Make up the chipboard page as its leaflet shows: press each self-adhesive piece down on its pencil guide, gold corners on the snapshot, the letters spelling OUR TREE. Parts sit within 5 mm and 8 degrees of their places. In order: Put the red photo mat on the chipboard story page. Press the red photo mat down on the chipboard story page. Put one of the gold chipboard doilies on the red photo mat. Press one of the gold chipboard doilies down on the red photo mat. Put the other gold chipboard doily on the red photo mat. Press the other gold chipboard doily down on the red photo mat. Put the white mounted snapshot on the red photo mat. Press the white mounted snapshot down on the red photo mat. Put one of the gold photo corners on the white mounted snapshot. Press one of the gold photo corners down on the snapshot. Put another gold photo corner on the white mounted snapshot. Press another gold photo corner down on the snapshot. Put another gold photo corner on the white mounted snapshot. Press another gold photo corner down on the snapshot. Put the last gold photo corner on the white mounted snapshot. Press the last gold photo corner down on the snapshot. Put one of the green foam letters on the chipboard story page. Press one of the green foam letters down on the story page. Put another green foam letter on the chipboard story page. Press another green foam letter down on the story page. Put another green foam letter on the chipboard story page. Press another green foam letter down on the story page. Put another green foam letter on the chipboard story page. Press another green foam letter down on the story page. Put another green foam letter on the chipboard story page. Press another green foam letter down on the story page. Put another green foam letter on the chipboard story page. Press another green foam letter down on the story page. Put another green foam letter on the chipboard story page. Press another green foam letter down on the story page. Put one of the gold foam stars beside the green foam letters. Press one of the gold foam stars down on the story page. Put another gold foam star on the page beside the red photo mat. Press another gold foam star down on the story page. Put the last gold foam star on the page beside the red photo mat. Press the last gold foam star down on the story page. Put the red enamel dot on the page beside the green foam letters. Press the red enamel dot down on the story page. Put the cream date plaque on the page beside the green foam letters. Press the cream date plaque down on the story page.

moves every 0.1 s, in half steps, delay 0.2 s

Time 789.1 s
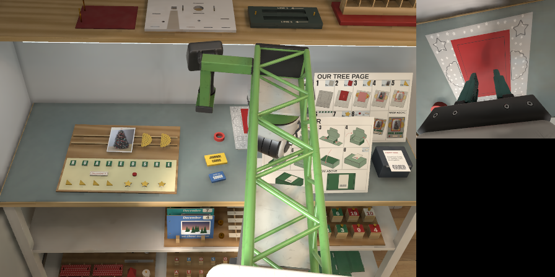C544 R569849649500600500600500506036e591758577

R500526500
R500512500
hold
hold
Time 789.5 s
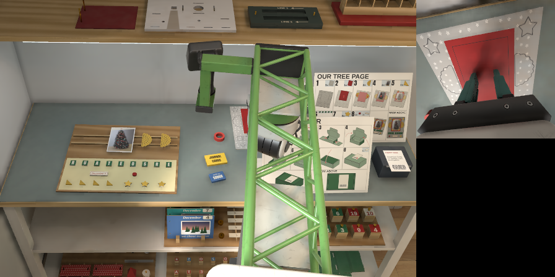C544 R569855649500600500600500506036e588761577

R500484500
R496456498500504500540
R473436496500520500540
R444442490500542500540
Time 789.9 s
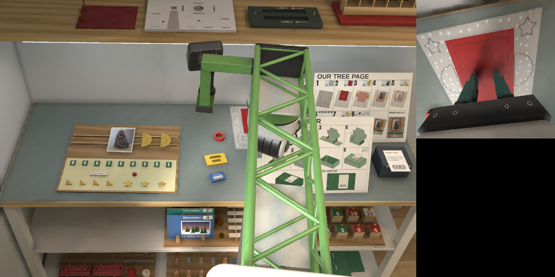C544 R568851649500600500600500505036e590759577

R410468490500562500540
R390492494500576500540
R372504498500582500540
R365504502500584500540
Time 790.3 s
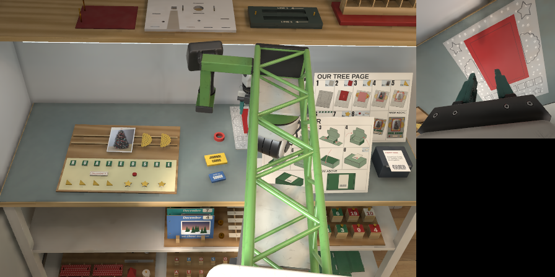C544 R551844648500600500594500465050e586753580

R359502501500582500535
R357500498500580500500
R356498488500578500500
R357498480500576500500
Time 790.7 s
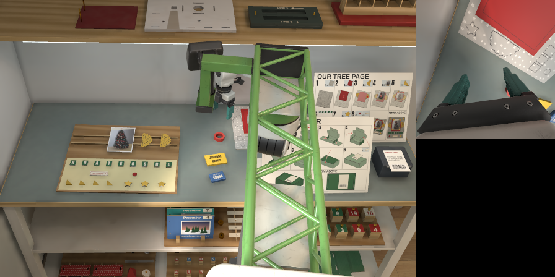C544 R522845648500600500558500419086e565755585

R359498467500568500500
R362498458500556500500
R368498444500536500500
R372496433500520500500
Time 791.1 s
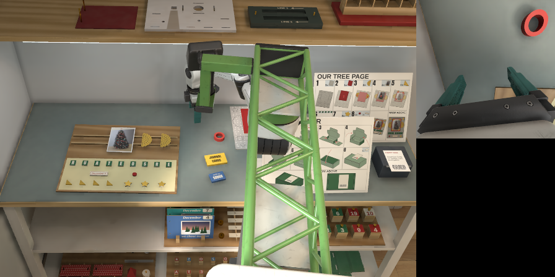C544 R493844642500600500513500401094e543756584

R379496422
R385496414
R393496408
R400496407
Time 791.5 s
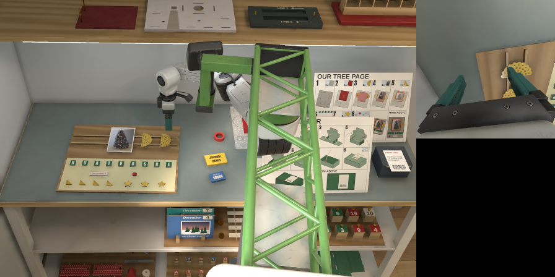C544 R467844627500600500504500400094e528755581

R421502423
R447506448
R475506474
hold
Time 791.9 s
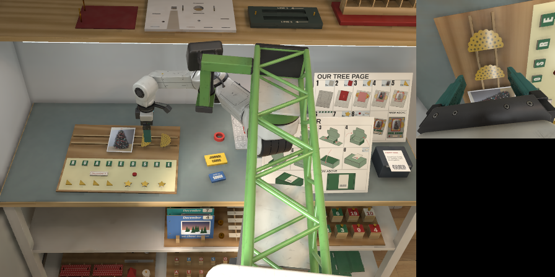C544 R450844611500600500504500400094e518755578

hold
hold
R501522504500504500500
R499542508500508500500
R500544506
